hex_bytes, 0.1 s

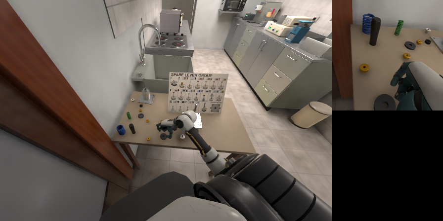R -7 638 361, -23 93 -29, -78 0 63, 30, tips 16 16 107, 16 78 107, 7 43 74, -10 40 66, -21 39 59. Base. Head -29 46. Camera 672, 1 75 67, 100 -2 0

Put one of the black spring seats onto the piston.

7D17F886E800800800AE9800800800800800800800800800800800800800800800800800800800800
